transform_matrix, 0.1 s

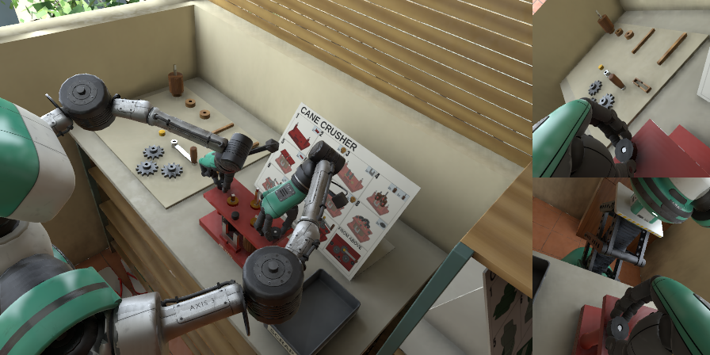R 532 -220 136, -1 0 -100, -90 44 1, 21, tips 16 28 124, 24 63 126, 7 65 125, -10 42 56, -22 42 51. L 554 -14 137, 0 1 -100, -35 -94 -1, 22, tips 14 -27 124, 24 -64 126, 6 -64 125, -10 -43 56, -22 -42 51. Base. Camera 47 -529 846, 59 43 -68, 66 -75 9
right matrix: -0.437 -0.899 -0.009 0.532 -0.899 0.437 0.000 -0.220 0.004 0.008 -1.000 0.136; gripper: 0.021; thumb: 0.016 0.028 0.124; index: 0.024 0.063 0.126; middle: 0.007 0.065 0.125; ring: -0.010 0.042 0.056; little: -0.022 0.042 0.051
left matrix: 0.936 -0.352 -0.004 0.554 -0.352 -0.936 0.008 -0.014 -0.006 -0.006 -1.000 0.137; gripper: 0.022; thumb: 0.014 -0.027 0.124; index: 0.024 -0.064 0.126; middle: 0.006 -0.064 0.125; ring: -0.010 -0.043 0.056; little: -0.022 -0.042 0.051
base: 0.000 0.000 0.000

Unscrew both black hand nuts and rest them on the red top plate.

right matrix: -0.437 -0.899 -0.013 0.532 -0.900 0.437 -0.003 -0.218 0.008 0.010 -1.000 0.136; gripper: 0.006; thumb: 0.014 0.038 0.122; index: 0.023 0.057 0.124; middle: 0.007 0.059 0.123; little: -0.021 0.041 0.051
left matrix: 0.933 -0.359 -0.004 0.554 -0.359 -0.933 0.008 -0.014 -0.006 -0.006 -1.000 0.138; gripper: 0.007; thumb: 0.016 -0.038 0.122; index: 0.023 -0.057 0.124; middle: 0.007 -0.059 0.123; ring: -0.011 -0.042 0.056; little: -0.022 -0.042 0.050
